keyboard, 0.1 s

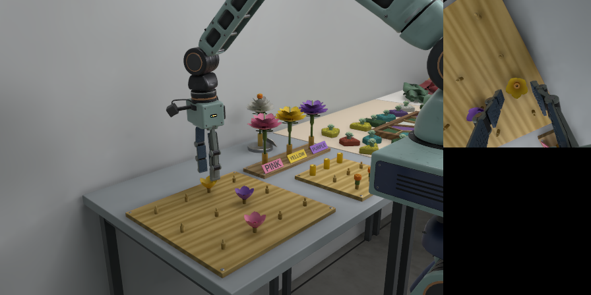R -49 407 1038, 1 100 1, -48 0 88, 58. Base. Camera 475, -1 32 95, 100 4 0

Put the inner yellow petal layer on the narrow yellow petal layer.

> f3 s1 e1
